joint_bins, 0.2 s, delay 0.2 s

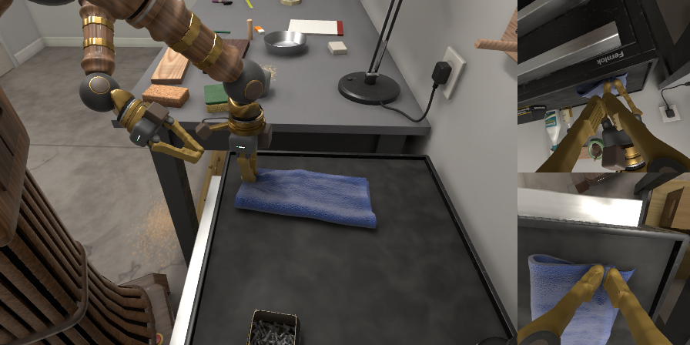R joints 117 -13 0 74 8 -42 43, 556 -137 890, 0 0 -100, 60 80 0, 3. L joints 104 6 52 116 -164 -54 116, 459 -84 936, 66 -49 -57, 60 80 0, 0. Torso joints 419. Camera 385 -606 1353, 28 68 -68, 92 -39 -2

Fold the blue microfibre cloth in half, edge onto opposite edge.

132 130 129 128 128 123 126 6 127 127 128 126 128 129 128 0 128
